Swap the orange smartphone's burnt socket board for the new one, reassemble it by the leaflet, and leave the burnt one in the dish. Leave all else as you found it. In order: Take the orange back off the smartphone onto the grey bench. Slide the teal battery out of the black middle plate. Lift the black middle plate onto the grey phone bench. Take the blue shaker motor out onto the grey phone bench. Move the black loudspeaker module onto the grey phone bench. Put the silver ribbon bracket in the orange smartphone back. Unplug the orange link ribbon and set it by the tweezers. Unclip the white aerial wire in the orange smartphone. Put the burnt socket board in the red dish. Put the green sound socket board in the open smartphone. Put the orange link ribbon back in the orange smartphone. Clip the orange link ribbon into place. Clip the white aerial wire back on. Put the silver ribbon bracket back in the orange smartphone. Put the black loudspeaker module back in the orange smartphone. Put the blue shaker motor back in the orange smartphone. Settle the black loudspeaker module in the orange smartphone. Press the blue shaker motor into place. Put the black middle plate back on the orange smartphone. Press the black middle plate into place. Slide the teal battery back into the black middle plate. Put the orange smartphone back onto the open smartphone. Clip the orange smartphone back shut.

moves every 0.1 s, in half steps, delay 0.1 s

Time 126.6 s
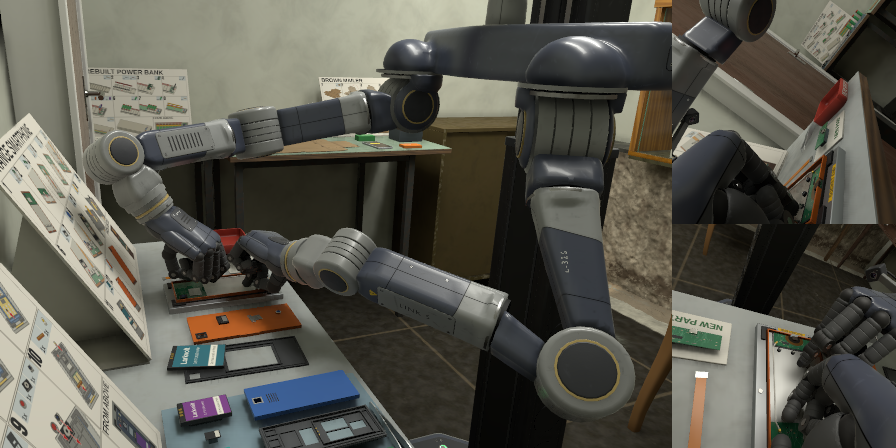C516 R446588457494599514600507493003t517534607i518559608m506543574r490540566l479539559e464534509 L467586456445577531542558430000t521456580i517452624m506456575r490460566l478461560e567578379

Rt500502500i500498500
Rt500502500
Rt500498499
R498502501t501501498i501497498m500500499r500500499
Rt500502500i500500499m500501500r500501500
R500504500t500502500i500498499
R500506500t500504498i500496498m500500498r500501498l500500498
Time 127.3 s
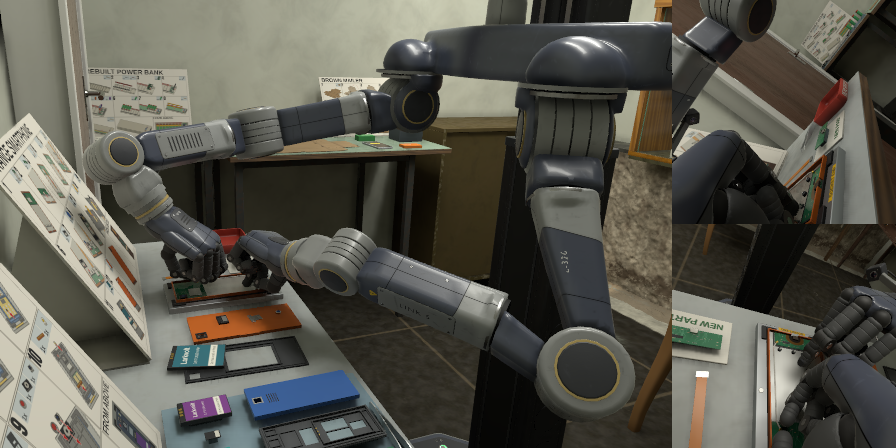C516 R446588457494599514600507493000t518536605i519555607m506543573r490540566l479539559e464534509 L467586456445577531542558430000t521456580i517452624m506456575r490460566l478461560e567578379

R498506501t501506497i501493497m500500497r500500497
R498506501t500500501i500502501m500500501r500499501l500500501
Ri499504502r500500502
R501502502m500500502r500500502l500500502
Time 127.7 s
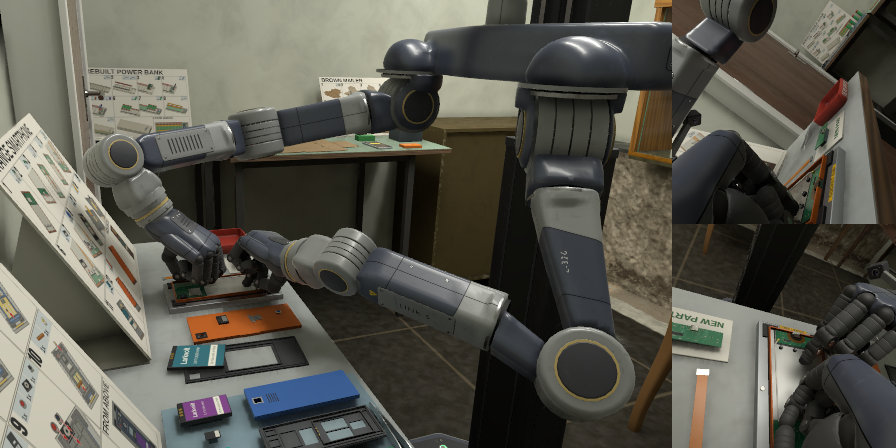C516 R446589457494599514600507493000t518540604i519552605m506544572r490540564l479539558e465535509 L467586456445577531542558430000t521456580i517452624m506456575r490460566l478461560e567578379

Ri499504503m500500501 Li503513494
hold
Ri499504503
R500500500 Li503513494
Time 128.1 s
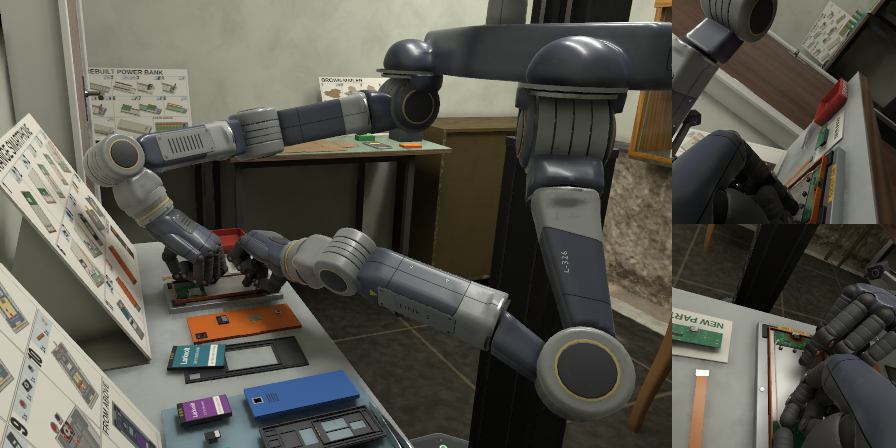C516 R446589457494599514600507493000t518538606i519555607m506544574r490540566l478539560e464535509 L467586456445577531542558430000t521456580i517452625m506456575r490460566l478461560e567578379

R500498500t500499501i499504503 Li503514493
R501498502i499504502 Li503513494
R501498502i500500499
R501500502i500498499 Li502512495
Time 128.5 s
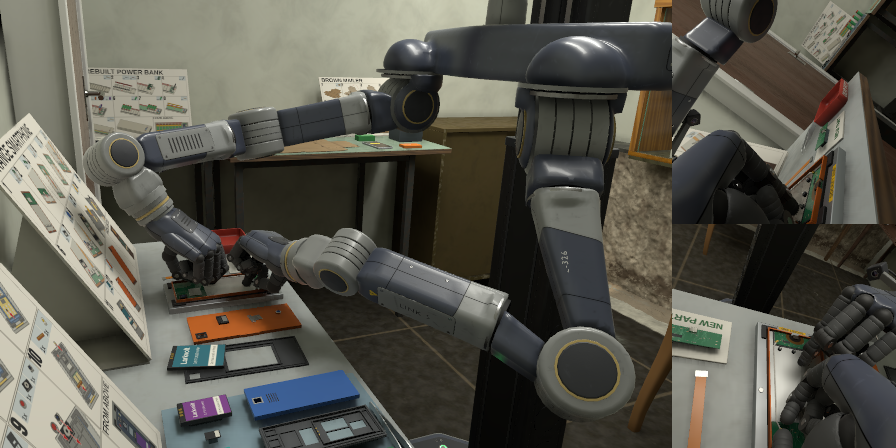C516 R446589457494599514600507493000t518537607i518558609m506544574r490540566l478539560e464534509 L467586456445577531542558430000t521456580i517452624m506456575r490460566l478461560e567578379

R500504500
R500506500t500501499
R498506501 L494528499i503513494
Li503514494
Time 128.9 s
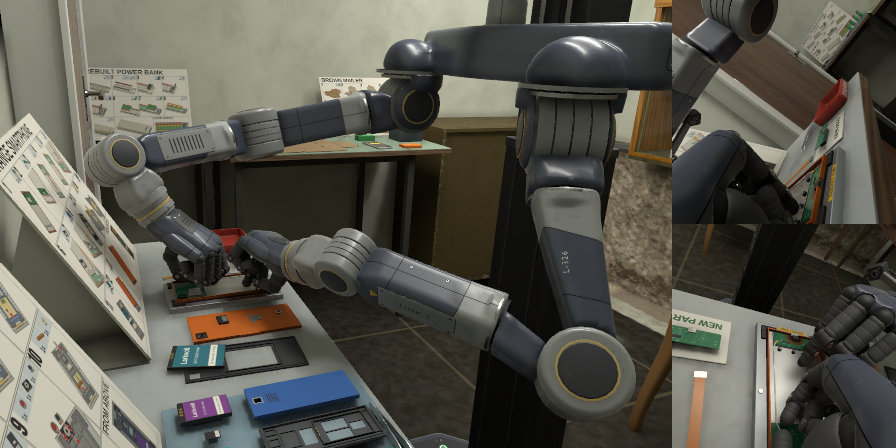C516 R447589457494599514600507493000t518537607i518557608m506544574r490540566l478539560e464535509 L467586455445577531542558430000t521456580i517451625m506456575r490460566l478461560e567578379

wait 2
Li503515493
R497502502 Li503514494
hold
R497504502 Li503515494
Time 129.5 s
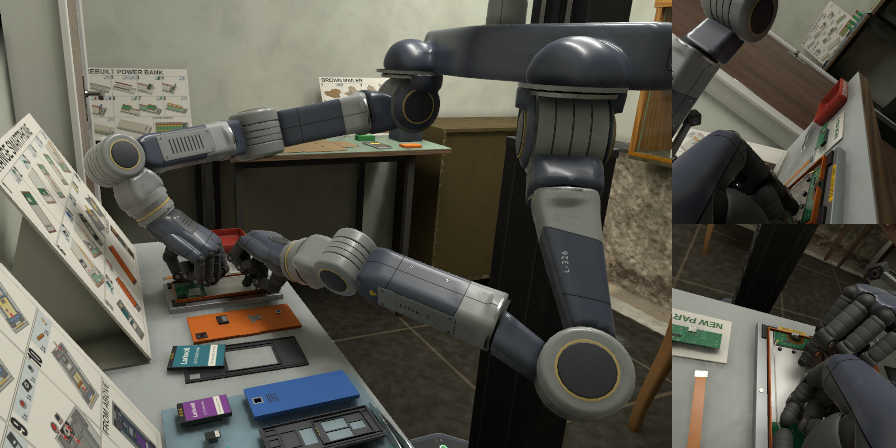C516 R447589457494599514600507493000t518538606i518557608m506544574r490540566l478539560e465535509 L467586456445577531542558430000t521456580i517452625m506456575r490460566l478461560e567578379

Ri500500499
hold
Ri500499500
R498502501t500499501 Li503514494
Rt500501500i500499500
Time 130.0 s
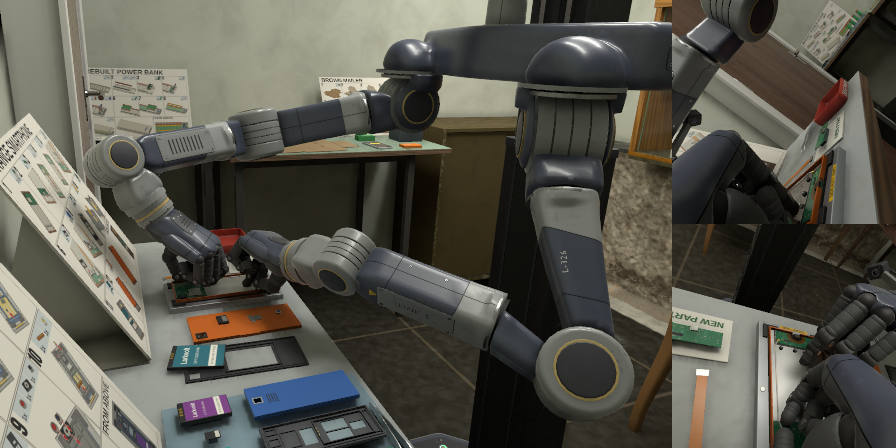C516 R446589457494599514600507493000t517538606i519556607m506544574r490540566l478539560e465535509 L467586456445578531542558430000t521456580i517453624m506456575r490460566l478461560e567578379

Rt501505498i501496498m500500497r500500498l501500498
Rt501509495i501492496r500500497 Li503513494
Rm500500497l501500497
Rm500500497r500500497 Li502512495
Rt501508496i502492496m500500497r500500497l501500497 Li503513494
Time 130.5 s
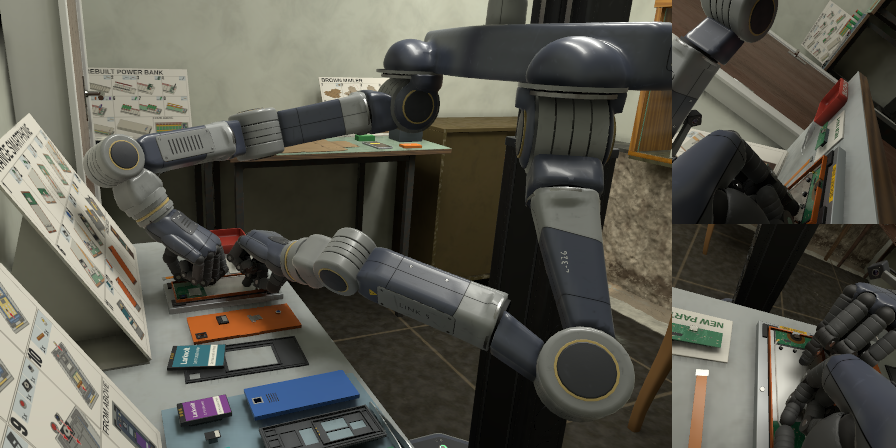C516 R446589457494599514600507493000t518540605i519556607m507544571r490540563l479539557e465535509 L467586456445577531542558430000t521456580i517452625m506456575r490460566l478461560e567578379

Rm500500497
Rm500500497r500500497l500500498
Rm500500497l500500498
Rt500506497i500493497m500500498 Li503514494
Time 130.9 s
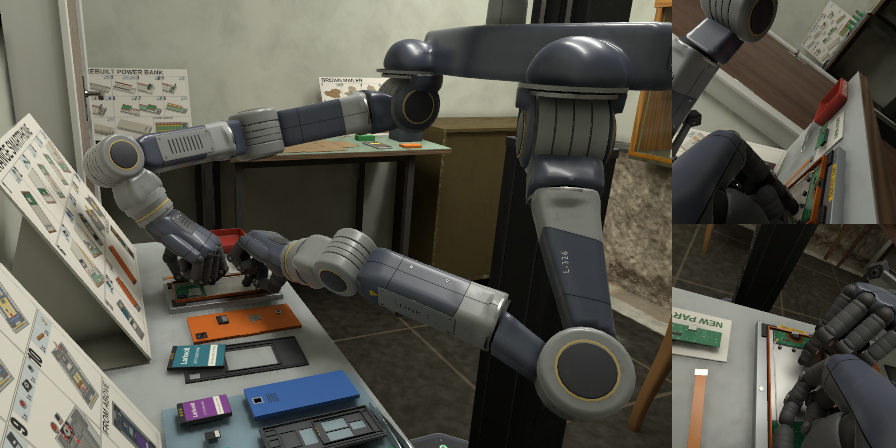C516 R446589457494599514600507493000t519540606i520556607m507544567r490540560l479539554e465535509 L467586455445577531542558430000t521456580i517452625m506456575r490460566l478461560e567578379

R499500503t500502499i500498499m500500501r500500501l501500500 Li503515493
Rt500499500i500501500m500500502l500500501
R500498500
R500494500l500500501
Li504516493
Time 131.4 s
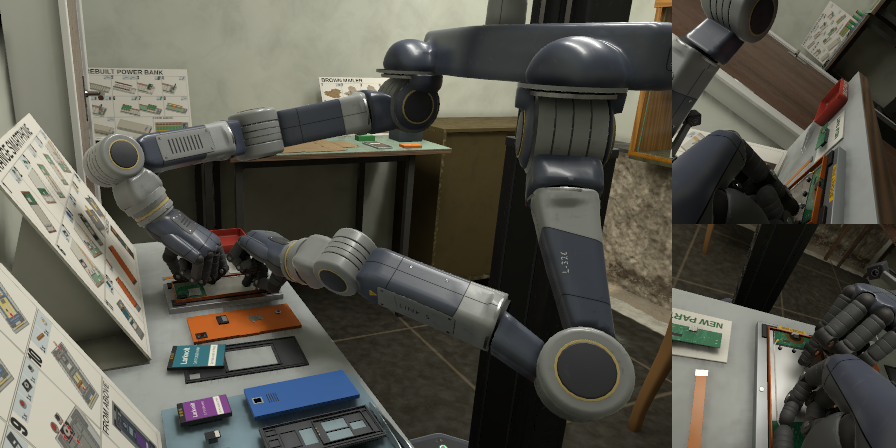C516 R446589457494599515600507493000t518540606i520557607m507544568r491540561l479539554e465535509 L467586456445577531542558430000t521456580i517452624m506456575r490460566l478461560e567578379

Rt500499500i500499500m500500503r500500502l500500502
Rt499498500i499499500m500500504l500500503
Rm500500505l500500504 Li503514494
Ri499500500r500500502l500500502
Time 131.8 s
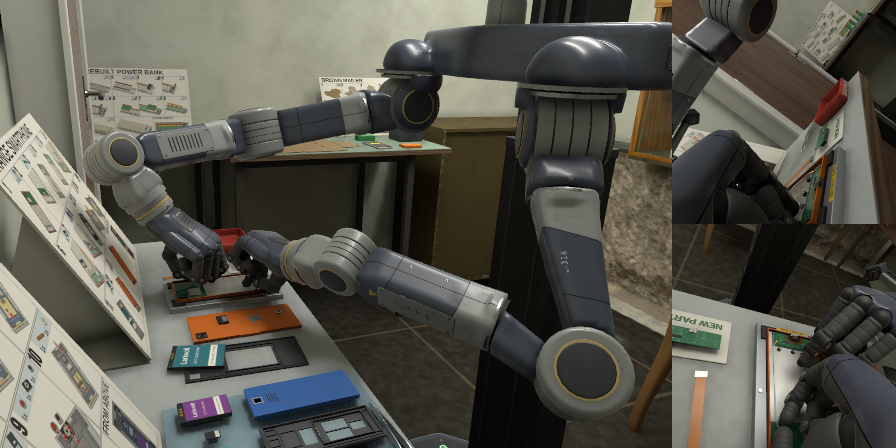C516 R446589457494599514600507493000t518538606i519556607m507544571r491540562l479539557e464534509 L467586456445577531542558430000t521456580i517453624m506456575r490460566l478461560e567578379

Rl500500502
Rm500500501r500500502 Li503513494
R500502500r499500502 Li503512495
R500504500
Li503513494
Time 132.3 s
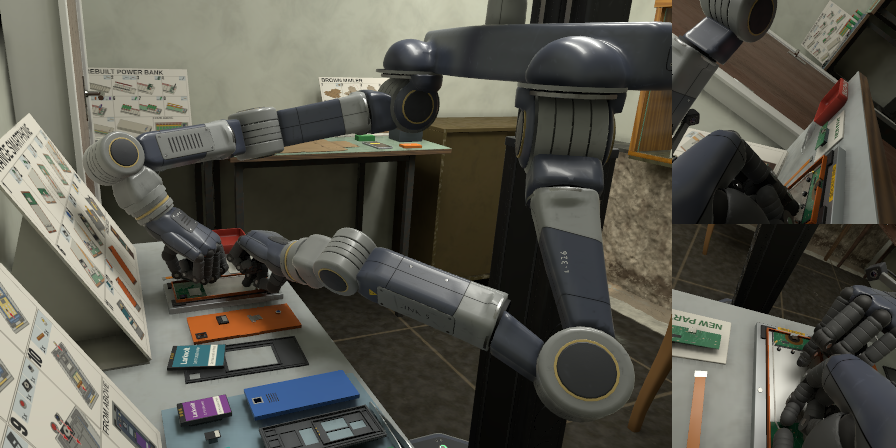C516 R446589457494599514600507493000t518538606i519556608m507543574r490540565l478539559e464534509 L467586456445577531542558430000t521456580i517452624m506456575r490460566l478461560e567578379

R498504501r500500501
R498504501
R501504502
Li503515493
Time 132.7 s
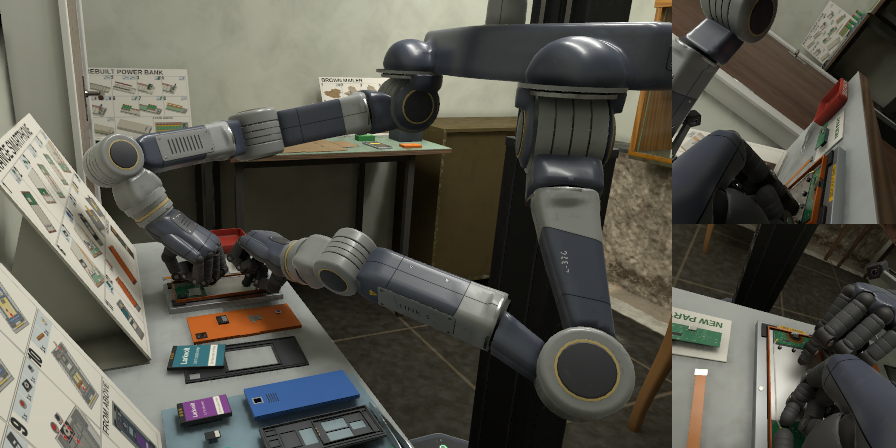C516 R446589457494599514600507493000t518538606i519556607m507543574r490540566l478539559e465535509 L467586455445577531542558430000t521456580i517452625m506456575r490460566l478461560e567578379

R498502501
Ri500501501
hold
Li504516493
R498500501
hold
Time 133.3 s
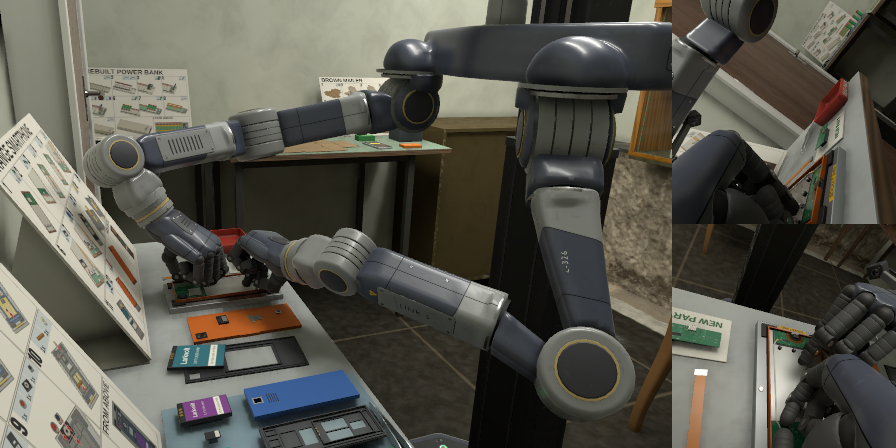C516 R446589457494599514600507493000t518538606i519557607m507544574r490540566l478539559e465535509 L467586455445577531542558430000t521456580i517452625m506456575r490460566l478461560e567578379

R498500501 Li503515493
hold
R498502501i499500501
R498504501
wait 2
Rt500504501i501495500
hold
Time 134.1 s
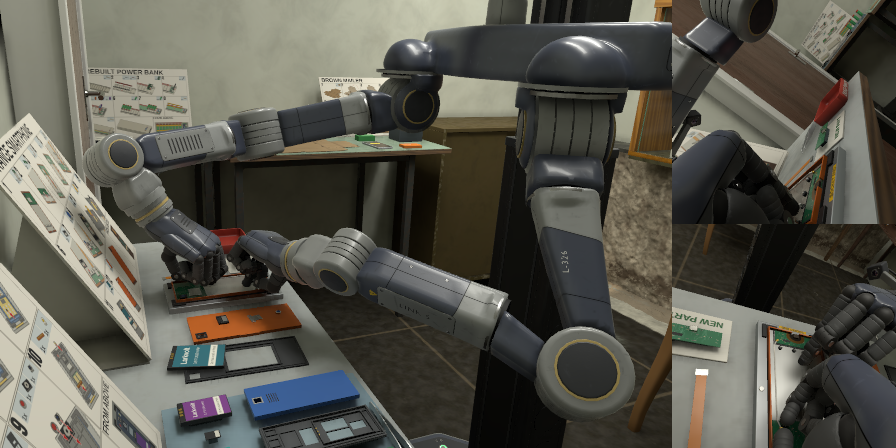C516 R446589457494599514600507493000t518538606i518557608m507544574r490540566l478539559e465535509 L467586456445577531542558430000t521456580i517452625m506456575r490460566l478461560e567578379

Ri501495500 Li503515494
Rt500499499i500499499
Rt500502498i500497498m500500499r500500499l501500499
Rt501504496i501495496m500500497r500500497l501500497 Li503513495
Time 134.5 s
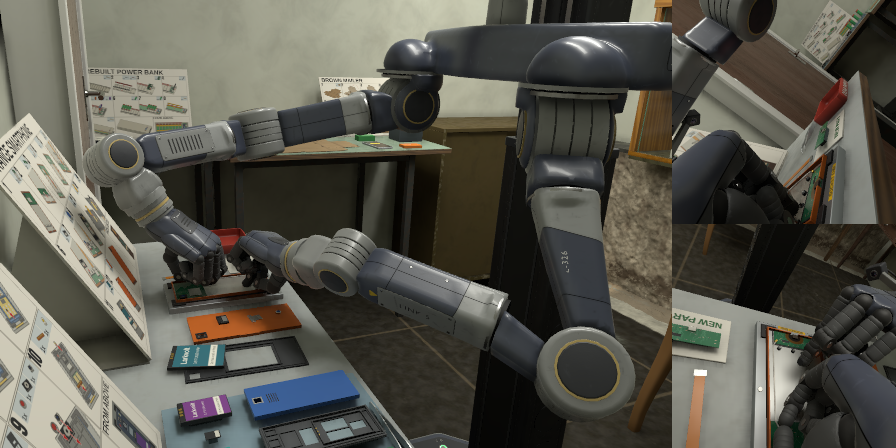C516 R446589457494599514600507493000t518540607i519555608m507544574r490540566l478539559e465535509 L467586455445577531542558430000t521456580i517453624m506456575r490460566l478461560e567578379

Rt501505497i501494497 Li503513494
Rm500500497r500500497
Rm500500497r500500497l501500498
Rt500504498m500500497l501500498
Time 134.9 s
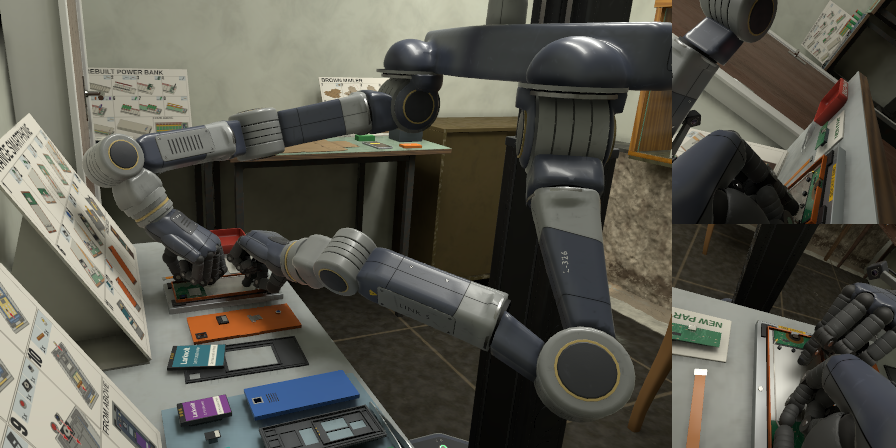C516 R446589457494599514600507493000t518540606i519554608m507544570r490540563l479539557e465535509 L467586455445577531542558430000t521456580i517452625m506456575r490460566l478461560e567578379

R498504504499500496500i501495498m500500497r500500497l500500498 Li503515493
R497504502499500491500t500503498m500500497r500500497l500500498 Li504516493
R497504502500500490500i501496498m500500497l500500498
R497504502500500493500m500500497r500501498l500501498
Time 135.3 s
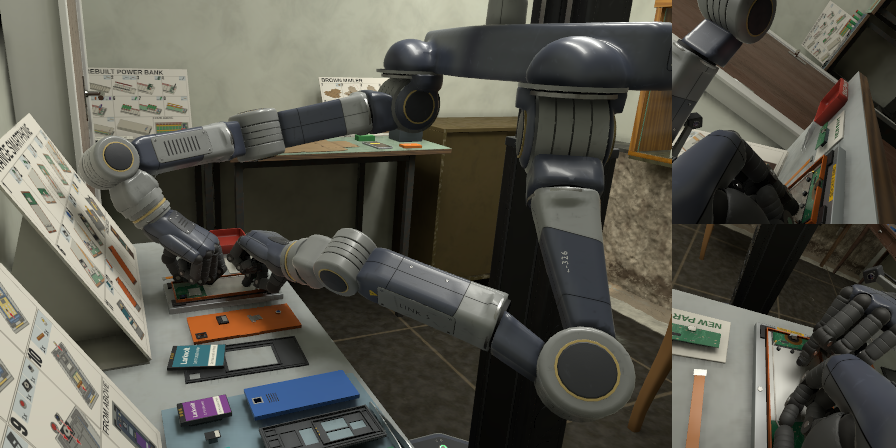C516 R446589457499599514600502493000t518540606i519554608m507544567r490540559l479540554e465535507 L467586455445577531542558430000t521456580i517452625m506456575r490460566l478461560e567578379

R497504502500500493500m500501498 Li503515493
R498504504t500502499l500501499
Ri500497499r500502500
Rm500500501
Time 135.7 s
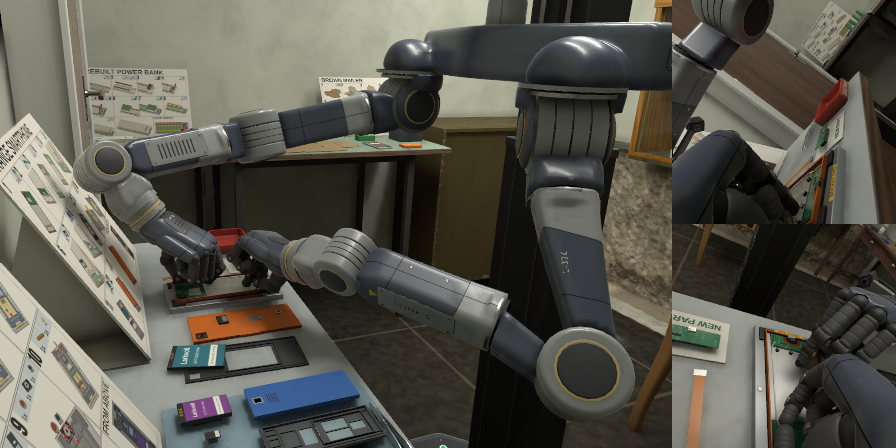C516 R446590457503599514600498493000t518541605i519554607m507545564r490540558l478541552e466535505 L467586455445577531542558430000t521456580i517452625m506456575r490460566l478461560e567578379

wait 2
Rt501505498i501495498
Rt501508496i501492496r499500499
R499500503m500500499r499501499l500501499
R499498503i502492495m500500498r499501498
Rt501509495i502491495
Li503516493
hold
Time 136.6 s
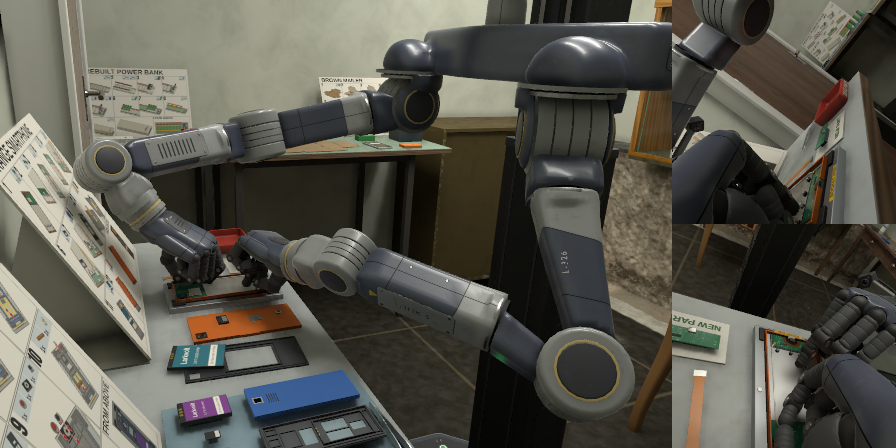C516 R446589457502599514600498493000t518541606i521553608m507544563r489543557l478542551e466535505 L467586455445577531542558430000t521456580i517452625m506456575r490460566l478461560e567578379

Rt500506497i499494496
R498500504t500504498i498496497m500500502r500499501l501499501 Li503515494
R498498501m500500503r500499502l501499502
Rt501505497i500495496 Li503515494
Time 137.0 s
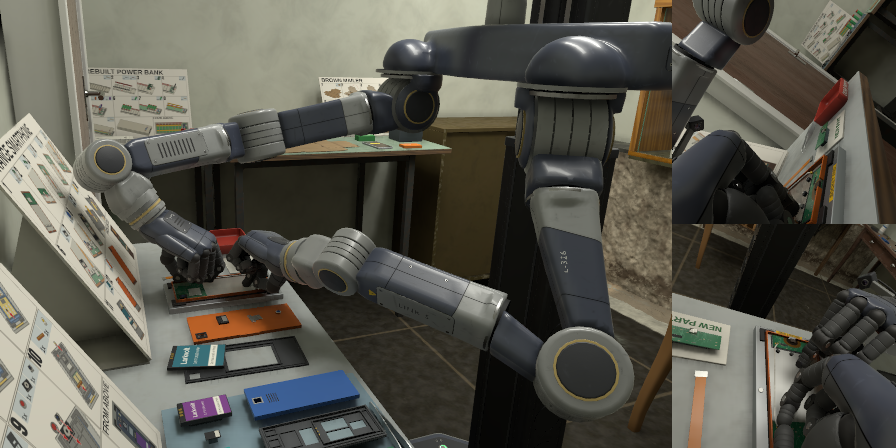C516 R446589457503599514600498493000t518541606i520553608m507544563r489543557l478542551e466535505 L467586456445577531542558430000t521456580i517453624m506456575r490460566l478461560e567578379

Rt502506497i501494496
hold
Rt501507496i501493496 Li503514494
Rt502508496m500500499r500500499l500500499 Li503514494
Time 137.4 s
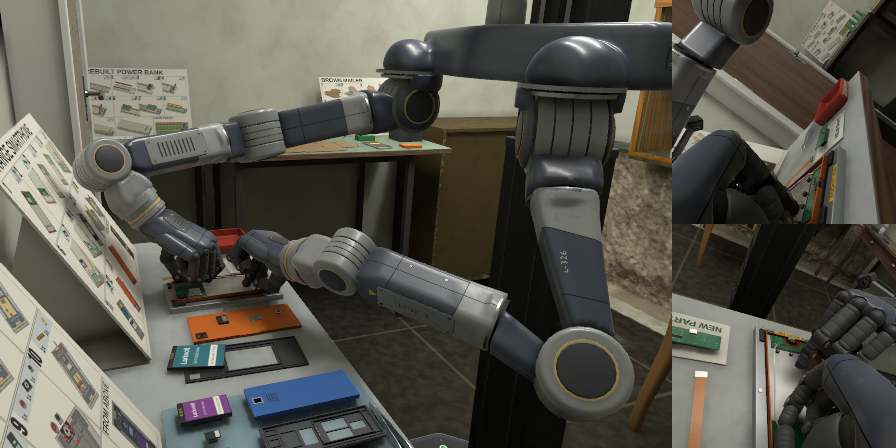C516 R446589457502599514600498493000t517541606i519553608m507544566r490542558l478541553e466535505 L467586456445577531542558430000t521456580i517453624m506456575r490460566l478461560e567578379

Rt501506497i501494497 L496526498
Rt501502499i501498499l500501500 L496522498i503513495
Rt500499500i500501500m500500501r500500501l500500501 L496516498
R502500499t500497500i500502500m500500501r500500501 L497510499
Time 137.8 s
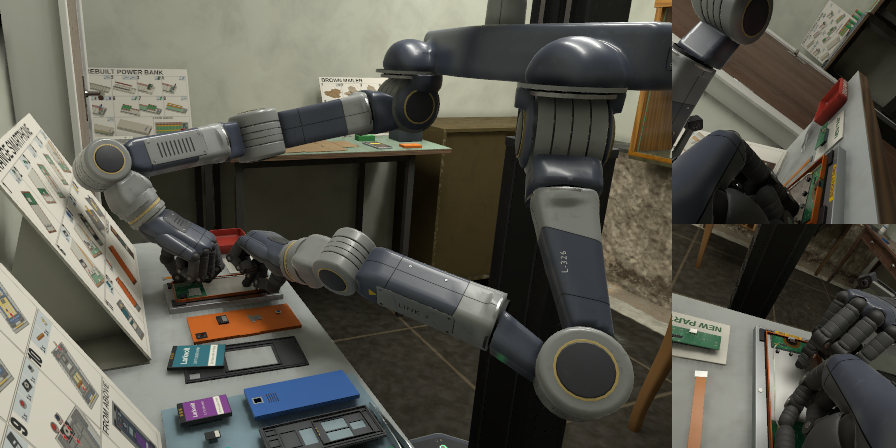C516 R446589457503599514600498493000t517541606i519553608m507544565r490542558l478541552e466535505 L467586456445578531542557430000t521456580i517453624m506456575r490460566l478461560e567578379

Ri499504500m500499504r500500502l501499502 L499504498i503513494
R503500498m500499505r500500502l501498503 L501500497i503513494
R503498498m499500506 L501494497i503511495
R506492501m499500505r500500502l501499503 L502486496i502508496
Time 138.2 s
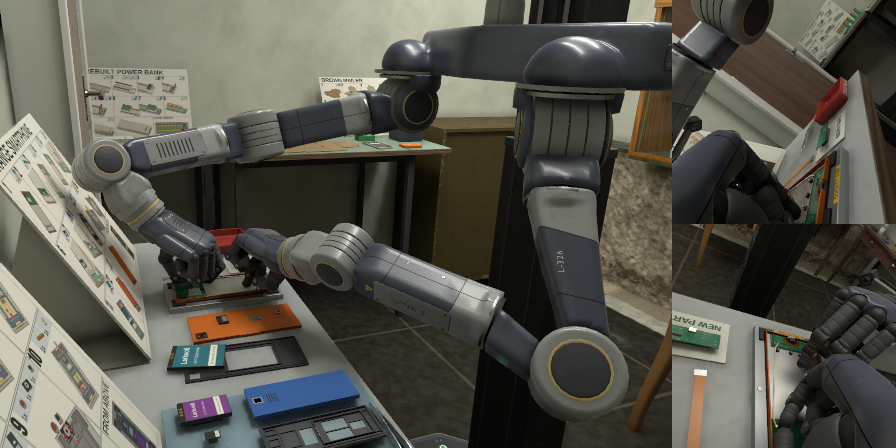C516 R446589457503599514600498493000t517538606i519556608m507543569r490542560l478540554e466535505 L466585455446579530543556429000t521456580i518458622m506456575r490460566l478461560e566578379

R508486504500502500500t500499501m499500502r500500502l501499502e496490512 L504476495i502507496
R513486508500514500500m500500502l500500502 L511462488500500500500i499498501
R516490513500528500500r500500502l500500502 L519454475501500497500i499494503
R520496515500542500500r500500502 L532458451500500493500i499493503
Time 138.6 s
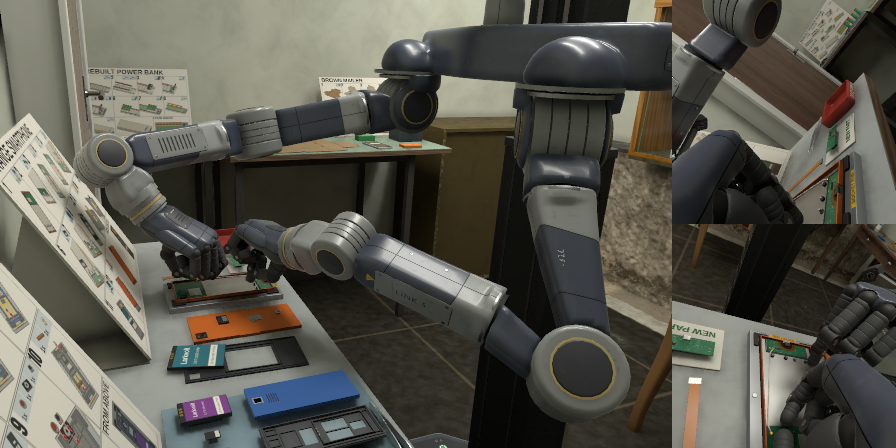C516 R447587457503599514600499491000t517538606i518557608m506543573r490542562l479538557e464534508 L467582454446579529543556429000t521457581i519464619m506456575r490460566l478461560e566576377

R522498514500550500500r500500502 L544466430499498491500i499496502
R523500516500554500500l500500501 L552472420498498490500
R526500516501554502500r500499501e509528584 L556476415498500487500e564464473
R526500516501554502500e514526583 L554478414500500486500i499497501e566466479
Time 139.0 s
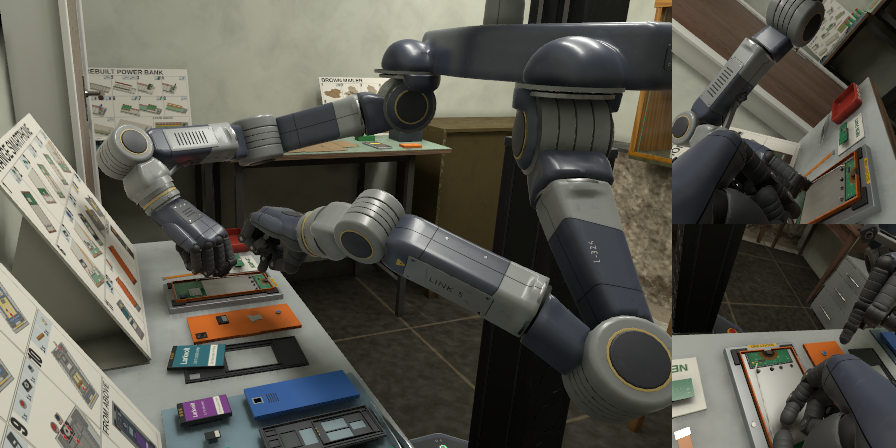C516 R452586460507599512589499455000t517537607i518557608m506543574r490542564l478539559e464540525 L476572439451582528547552429000t521456581i518455623m506456575r490460566l478461560e576570371

R527502518500554500500r500499501e520530578 L554478414498500487500e562472488
R525502519500554500500e526532577 L556478412498500487500e558474492
R527500518500554500500e530530572 L556476412499500488500e554472494
R526500516498550501500e533526565 L555476411499498488500e547470494
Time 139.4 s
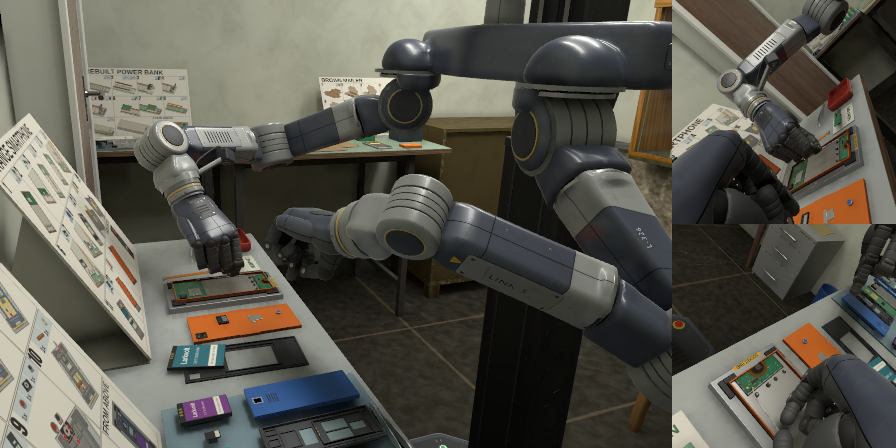C516 R457587463511599509563500422000t517537607i518557608m506543574r490540565l478539559e469546543 L489568420459587527552547429000t521456580i517453624m506456575r490460566l478461560e590564368

R522500514498544501500e532522553 L551478419498498487500e538472495
R514500510499526498500e521514530 L531488449499500491500e519482496
L510496483
L501500497
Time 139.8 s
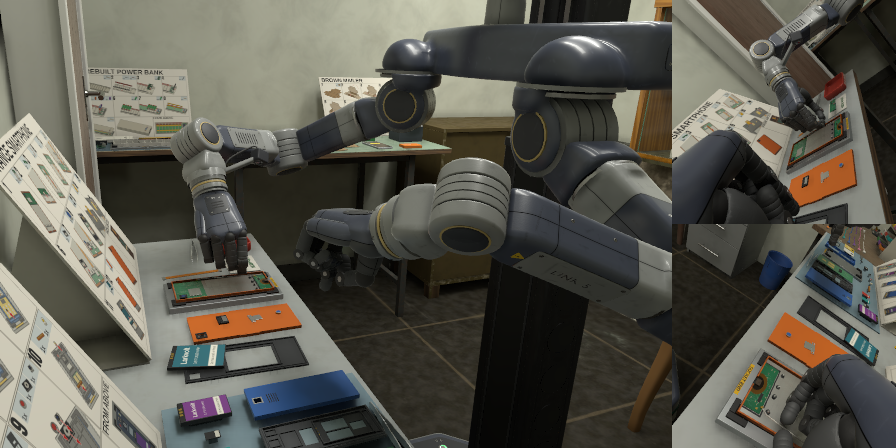C516 R462587466512599505537500407000t517537607i518557608m506543574r490540566l478539559e475551555 L498563405465590526556542429000t521456580i517452624m506456575r490460566l478461560e599559368

R500500500500500500500
hold
R503500501t501496499i500504499 L504498499
R503506501501500502500t501494499i500505499 L511496485501500497500
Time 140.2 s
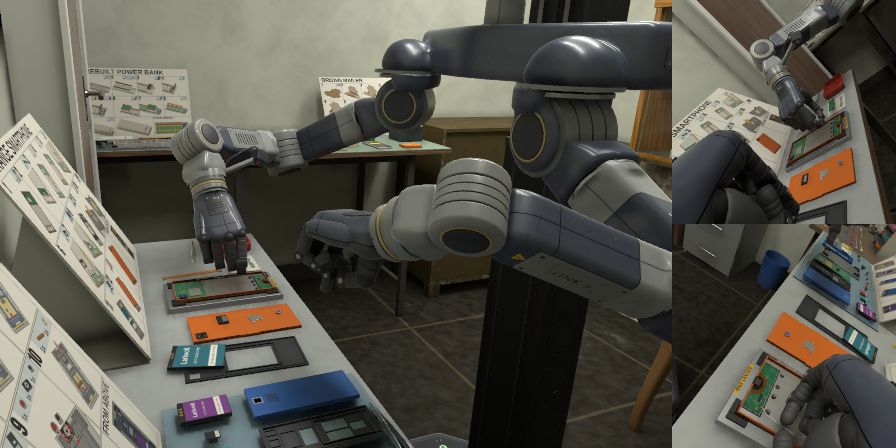C516 R462587466513599505536500407000t517537607i518557608m506543574r490540566l478539559e475551555 L499563403466590526556542429000t521456580i517452624m506456575r490460566l478461560e599558368

R501512502 L522492468501500494500
R501510502t500497500i499502500 L530488452500500493500
R501506502 L538484442499498491500e523474494
L545480432499498491500e524466493
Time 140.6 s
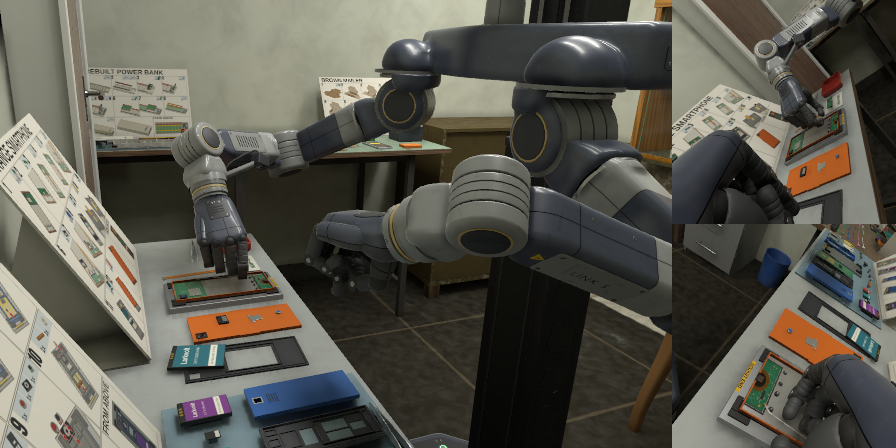C516 R462588466513599505536500407006t518532606i518562607m506544574r490540566l478539559e475552555 L502562399469591527557541429000t521456580i517452624m506456575r490460566l478461560e601557368

R501502504 L548480425498500490500e521468492
R499500506 L544482433499500491500e513470491
R499500506 L534484447500500493500e509474492
R499498506 L519490472
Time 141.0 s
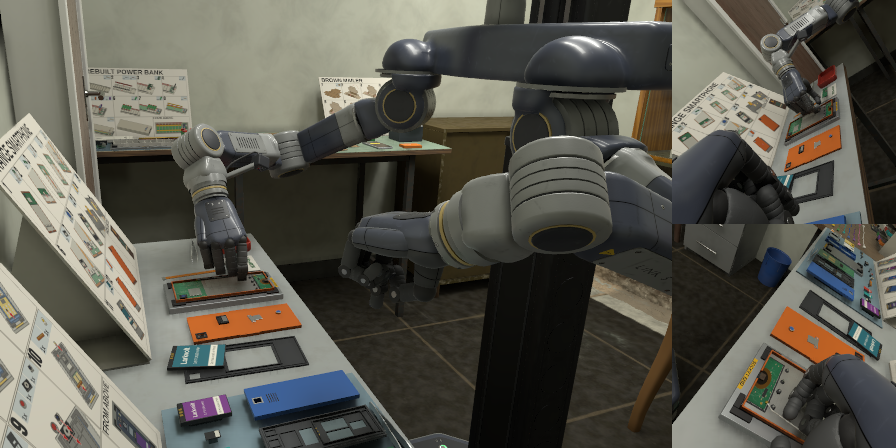C516 R462589466513599505536500407007t518531606i518562607m506544574r490540566l478539559e475552555 L513558381475593526561536429000t521456580i517452624m506456575r490460566l478461560e606550366

hold
R501500504 L501500502499500498500
R499500506
hold
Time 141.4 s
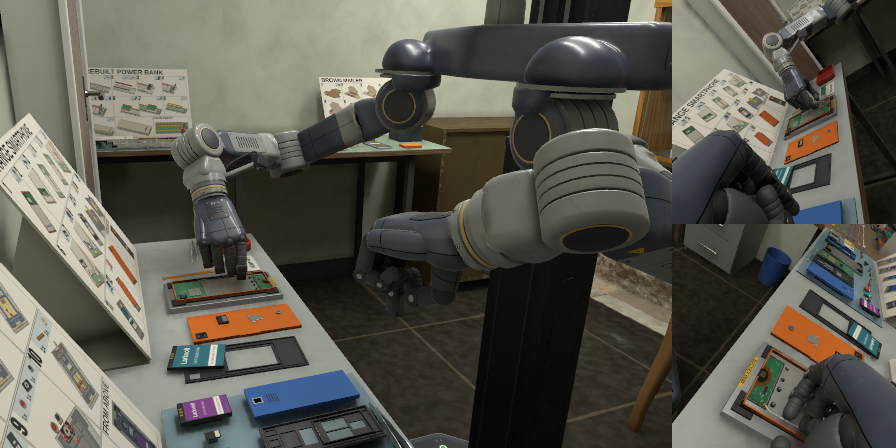C516 R461589467513599505536500407007t518531606i518562607m506544574r490540566l478539559e476552555 L515557377477594526562534429000t521456580i517452624m506456575r490460566l478461560e607548366

R501498504
hold
hold
R503500501
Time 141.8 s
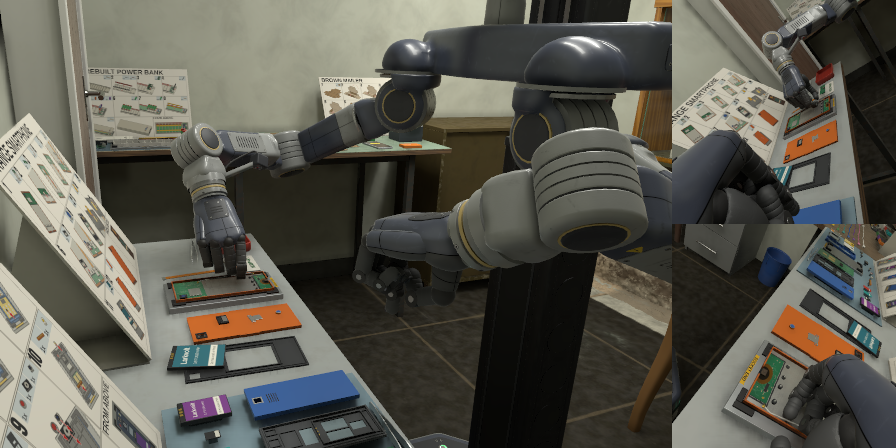C516 R461589467513599505536500407007t518531606i518562608m506544574r490540566l478539559e476552556 L515557377477594525562534429000t521456580i517452624m506456575r490460566l478461560e607548366

R503500498
R503498498
R503496498
R502492496
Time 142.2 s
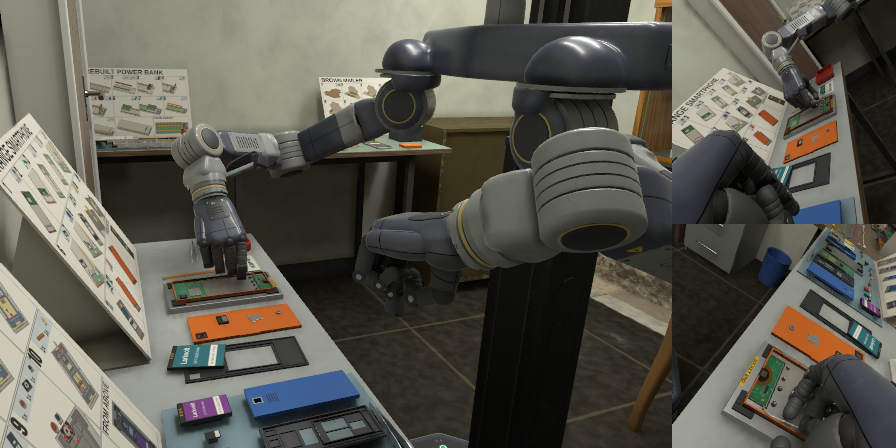C516 R461589467513599505536500407007t518531606i518562608m506544574r490540566l478539559e476552555 L515557377477594525562534429000t521456580i517452624m506456575r490460566l478461560e607548366

R502490496
hold
R503496501
hold
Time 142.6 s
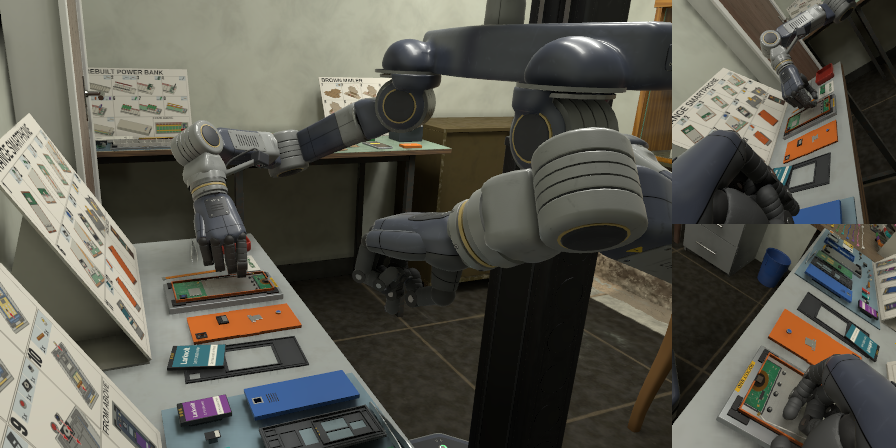C516 R462588466513599505536500407007t518531606i518562608m506544574r490540566l478539559e475552555 L515557377477594525562534429000t521456580i517452624m506456575r490460566l478461560e607548366

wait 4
R502498503
hold
hold
hold
R512496496499500503500t500502499i500498499
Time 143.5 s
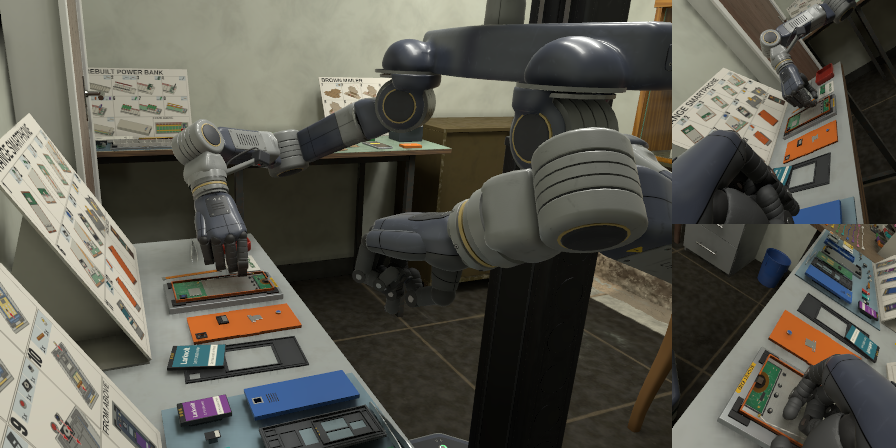C516 R462587466513599505536500407007t518531606i518562608m506544574r490540566l478539559e475552555 L515557377477594525562534429000t521456580i517452624m506456575r490460566l478461560e607548366

R525492490497500507500t501511495i502490495m500500498r500500498l501501499
R537492484495500511500t500503499i500498499m500500501r500500501l501500500
R542496480494500516500t501511496i502490496m500500498r500500499l501501498e506502508
R539498483493500515500t499497503i499502503m500500502r500500501l500500501
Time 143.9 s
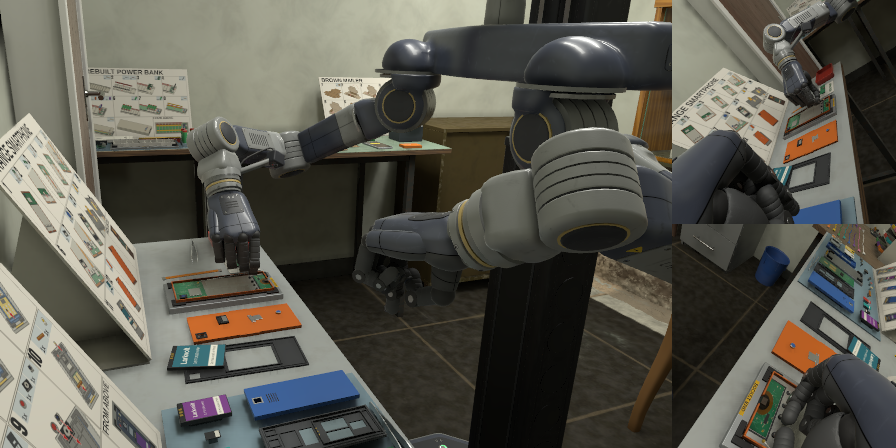C516 R466586464508600503536500407000t518538603i519556605m506543573r490540565l479539559e476552555 L515557377477594525562534429000t521456580i517452624m506456575r490460566l478461560e607548366

R528498488495500511500t500501500i500497500m500500499l500501500
R515500494t499495502i499505503m500500502r500500501l500500501
Rt500497502m500500501
hold
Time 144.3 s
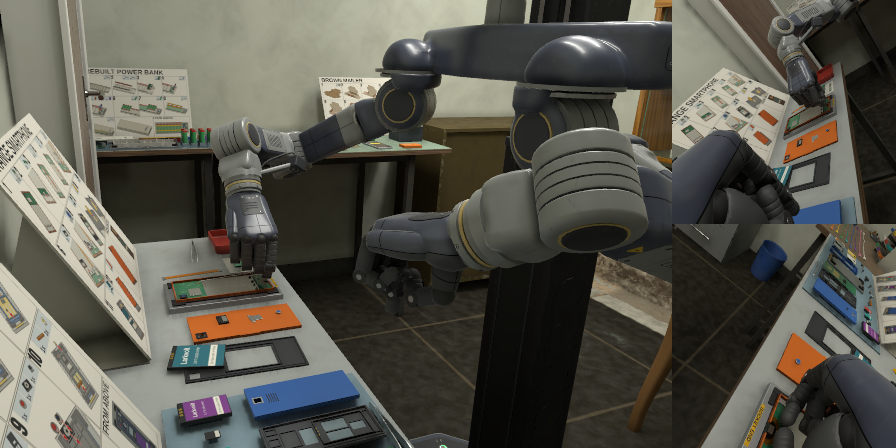C516 R472586460500600500536501407000t518537605i519557607m506543574r490540566l479540559e477553556 L515557377477594525562534429000t521456580i517452624m506456575r490460566l478461560e607548366

hold
R501506502
R501512502
R501512502
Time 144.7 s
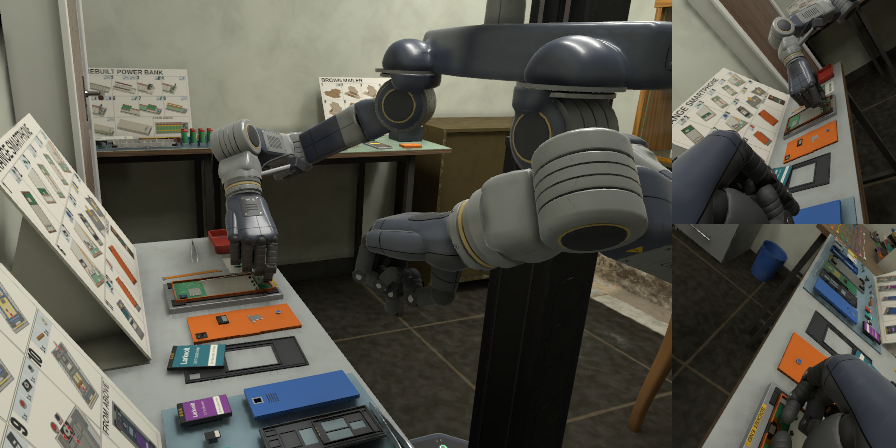C516 R472587460500600500536500407001t518535607i519559608m506543574r490540566l479539559e477553556 L515557377477594525562534429000t521456580i517452624m506456575r490460566l478461560e607548366

R501510502
R501508502
hold
R499502503
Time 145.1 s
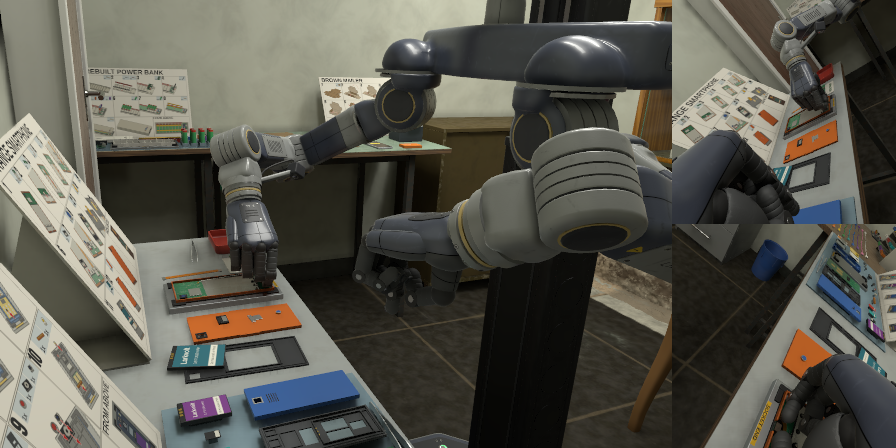C516 R472589460500600500536500407001t518535607i519559608m506543574r490540566l479539559e478555556 L515557377477594525562534429000t521456580i517452624m506456575r490460566l478461560e607548366

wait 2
R501500502t500505500i500496501
hold
Ri500496501
Rt500499500i501495500
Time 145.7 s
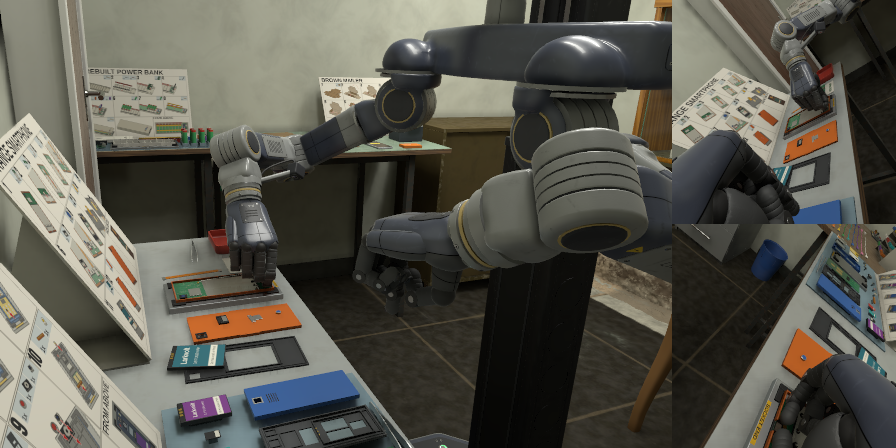C516 R472589460500600500536500407000t518538607i519556608m506543574r490540566l479539559e478555556 L515557377477594525562534429000t521456580i517452624m506456575r490460566l478461560e607548366

Rt500501499i500498499m500500499
Rt500503497i500497497m500500497r500500497l500500498
Ri500498498
Rt501505498i501497499m500500497r500500497l501500497
Rm500500497r500500497
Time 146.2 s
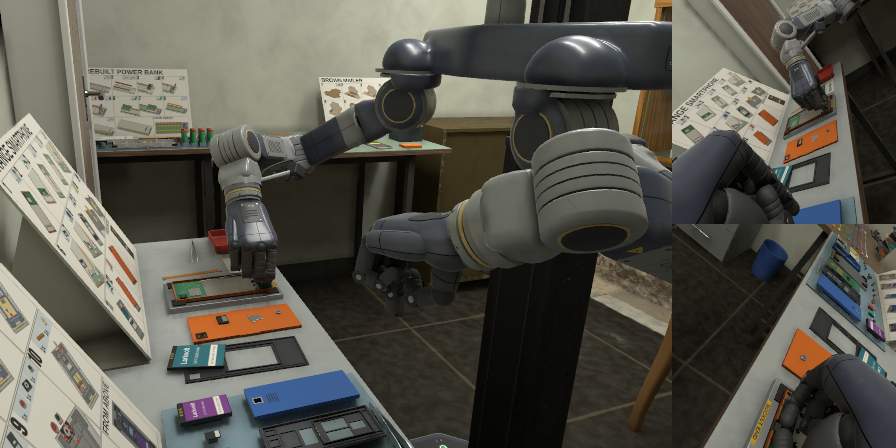C516 R472589460500600500536500407000t518538606i519555607m507543572r490540564l478539558e478555556 L515557377477594525562534429000t521456580i517452624m506456575r490460566l478461560e607548366

Rm500500497l501501498
R502498503t500504498m500500497r500500497l500500498
R501498502
Ri500496498m500500497r500501498l500501498
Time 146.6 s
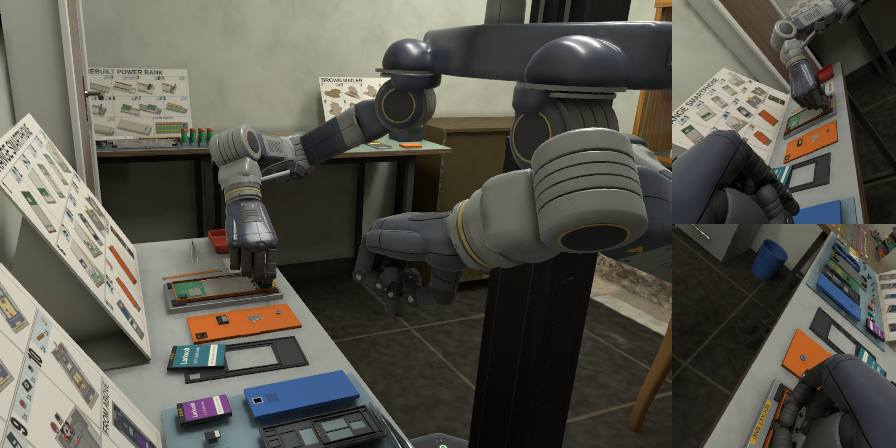C516 R472589460500600500536500407000t518538607i519555608m507544569r490540561l479540555e478555556 L515557377477594525562534429000t521456580i517452624m506456575r490460566l478461560e607548366

R501496502
R501492502
R501490502t501504498m500501499r500501499
R501490502
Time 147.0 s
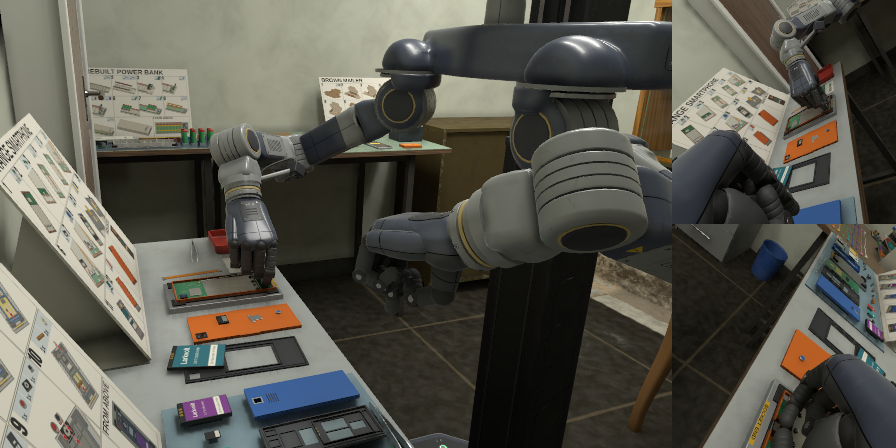C516 R472589460500600500536500407000t517538607i519555608m507544566r490541559l479541553e477554556 L515557377477594525562534429000t521456580i517452624m506456575r490460566l478461560e607548366

R501490502
R501488502
hold
hold
